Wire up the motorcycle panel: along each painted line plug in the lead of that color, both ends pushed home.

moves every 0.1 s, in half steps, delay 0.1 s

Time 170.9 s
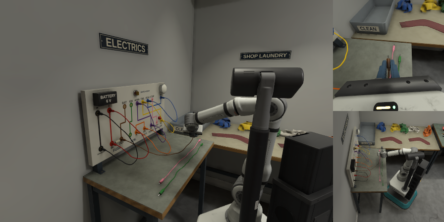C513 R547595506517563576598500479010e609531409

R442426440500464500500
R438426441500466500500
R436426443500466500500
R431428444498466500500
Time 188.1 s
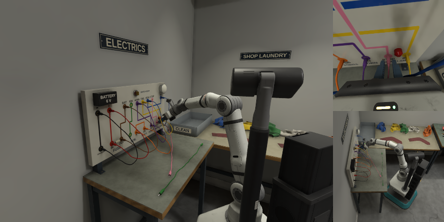C513 R496588548432563537548500588020e582535444

R597484441500484500500
R597492441498482498500
R599498444498480498500
R599500442500476498500
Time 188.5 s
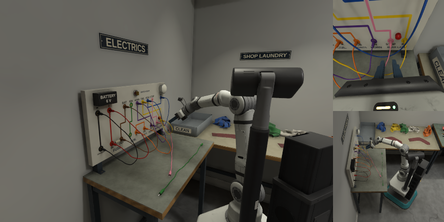C513 R516585536428563529538500593020e592531431

R601502444500474500500
R595502439498470500500
R588504434498464498500
R573508427498460498500
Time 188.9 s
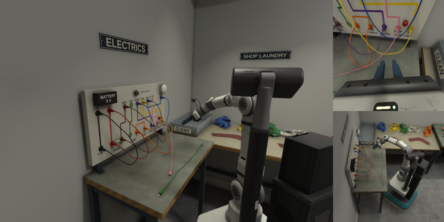C513 R536585523423562515519500598020e596530424

R556508419498460498500
R537510414498460498500
R522512407500460498500
R509512402500460500500
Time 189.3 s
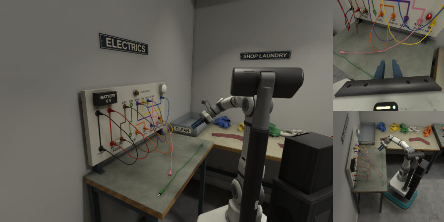C513 R547587506423563493490500600020e596530418

R501512398498460500500
R493514399498460500500
R487516402498458498500
R480518402498458498500
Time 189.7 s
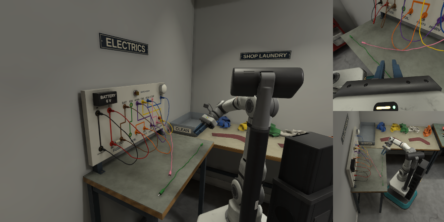C513 R546590485428563471463500593020e597530411

R476518406500460500500
R470518411500460500500
R467520416500460500500
R462524421498460500500
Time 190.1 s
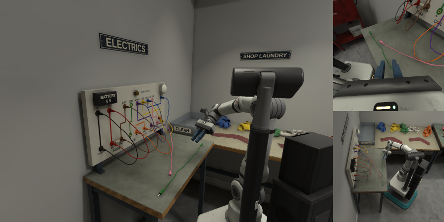C513 R541593465439563452437500578020e600531407

R455524428498462500500
R449526437500462500500
R444526444500460500500
R438528451500460500500
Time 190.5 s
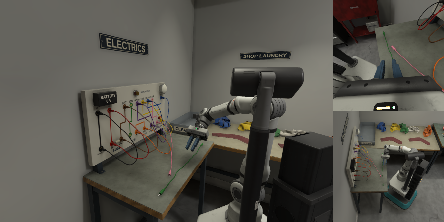C513 R531599450455563436418500557020e600530413

R433530458500462500500
R430530462500462500500
R427530465500462500500
R434528471500468500500
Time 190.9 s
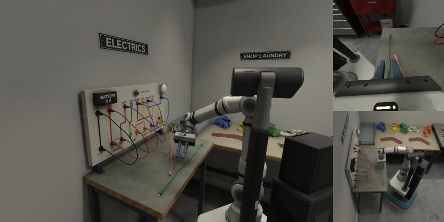C513 R517605441476563426405500531020e589531425

R453520481500478500500
R473510491500488500500
R488504498500494502500
hold
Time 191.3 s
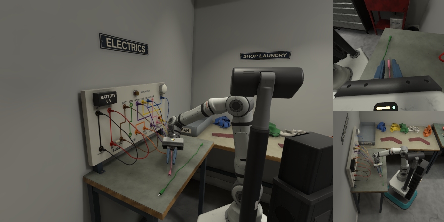C513 R508609438487563424401500517020e582532430

hold
R498522487500498500500
R495544475500496500500
R495550475500496500500
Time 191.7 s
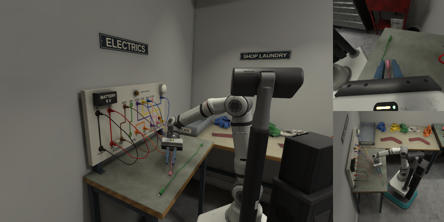C513 R508612436488563423401500515020e580532430

R497542485
R497528493500498500500
R498516498
R500506500
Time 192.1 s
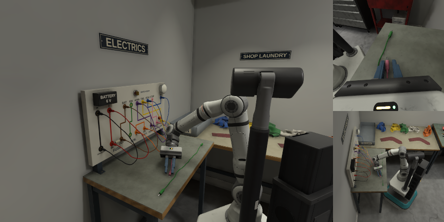C513 R507619433490563423401500513021e577533432

R500506500
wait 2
R504502499
R509500498
hold
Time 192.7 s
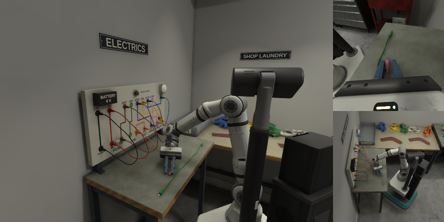C513 R507619433489563423401500513020e578533432

hold
hold
R502500500500500500480
hold
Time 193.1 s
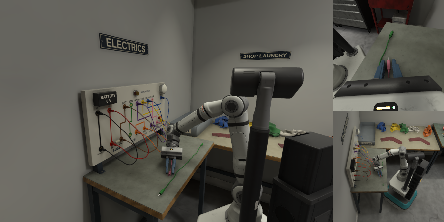C513 R508619433490563423401500513019e578533431

R500500500
hold
hold
hold
R506480501500502500500
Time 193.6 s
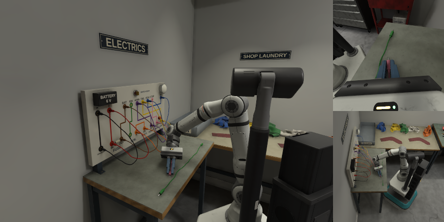C513 R508619433490563423401500513010e578533431

R514458503500508500500
R528438512500518500500
R542430523500528500500
R547432532500536500500
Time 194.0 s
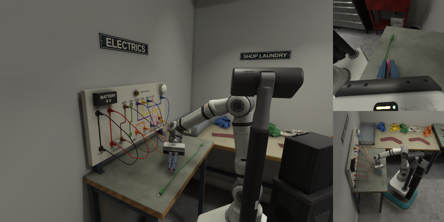C513 R512610435482563424403500522010e589531424

R545438539500538500500
R538442548500536498500
R534442556500536498500
R530440565500536500500
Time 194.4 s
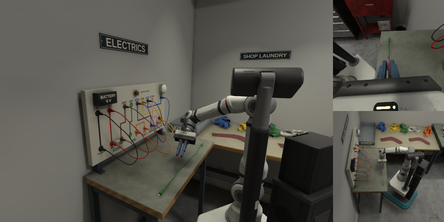C513 R522596444463563432412500548010e600530413

R527440570500536500500
R522440574500536500500
R518440575500538500500
R517440579500538500500
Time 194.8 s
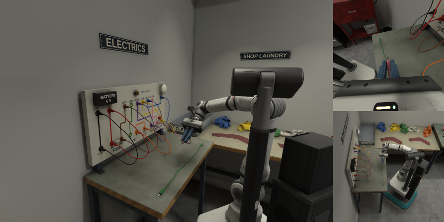C513 R527583459446563445429500570010e601531409

R515442582500538500500
R510444583500538500500
R509444581500536500500
R506444583500536500500
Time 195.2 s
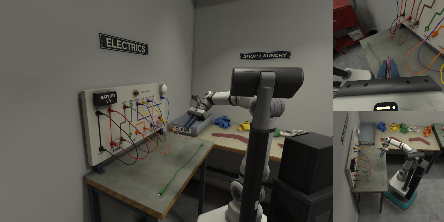C513 R530573474434563459448500585010e599531410

R502446584500538502500
R498448581500538502500
R495450580500538500500
R489456579502538500500
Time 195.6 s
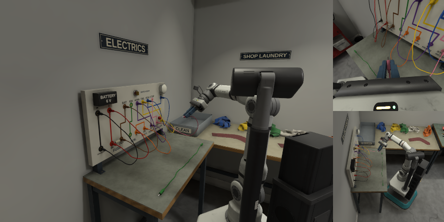C513 R531560493425563481476501597010e597530415

R481460576502538500500
R472464572500538502500
R462470570500538502500
R451478566502538500500
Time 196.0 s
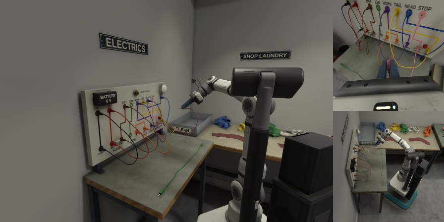C513 R526552510422563502503501600010e596530420

R439484562502538500500
R425490559502538500500
R416494557500536502500
R408498553500534502500
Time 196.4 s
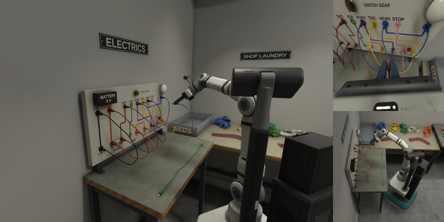C513 R513548523426563524530500595010e592531427

R409502550502530500500
R423504540502522500500
R442504527500514500500
R464504517
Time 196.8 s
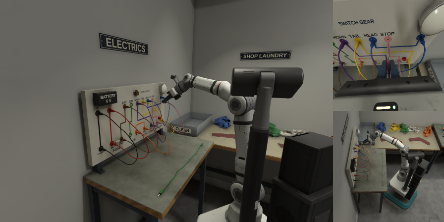C513 R497549532432563537547500588010e586532434

R480502510
R493500505
hold
hold
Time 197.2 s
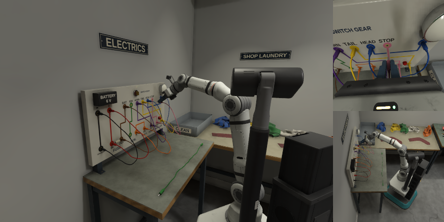C513 R492549535433563538550500587010e583533438

hold
R484488509
R470480517500502498500
R468484518
R477492514500500500500
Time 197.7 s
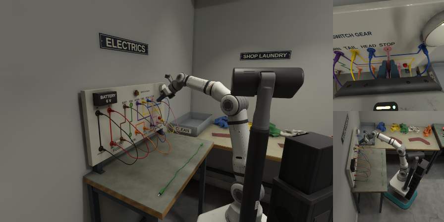C513 R488547537434564539550500587010e579535442

R482496511
R480500510
R480500510
R482500511
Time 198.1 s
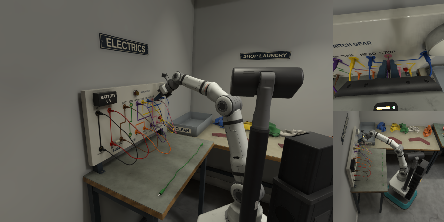C513 R483546540433564538550500587011e575537446

R479502512
R479504512
R480504510
hold
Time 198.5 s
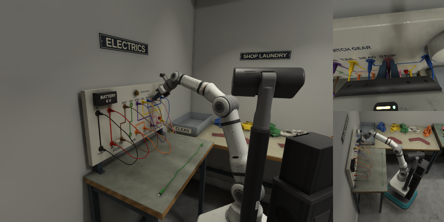C513 R481546541434565538550500587010e573538449

R488504508
hold
hold
R493504505502500502510
R498502502
